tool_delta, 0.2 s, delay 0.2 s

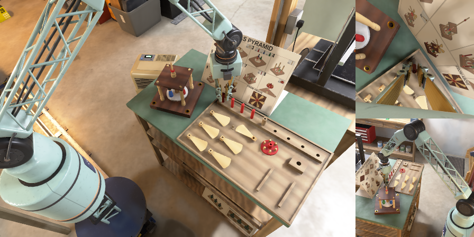R 116 836 711, 0 100 0, 100 0 6, 19. Base. Camera 903, -11 81 58, 99 13 0

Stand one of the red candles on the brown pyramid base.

R500500496500500500481 B500500500
